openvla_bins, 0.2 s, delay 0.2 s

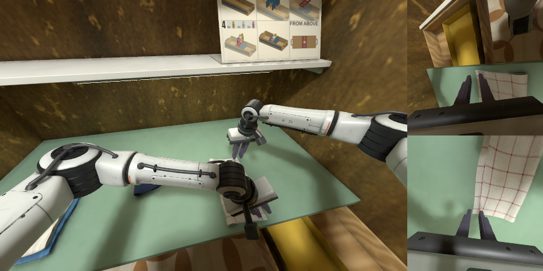R 161 95 645, -2 69 72, -98 11 -13, 22. L 194 247 445, 53 60 60, -83 51 23, 22. Base. Camera 619, 0 -78 -62

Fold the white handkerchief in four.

130 134 114 124 163 158 68 107 117 136 159 157 152 68 128 128 128
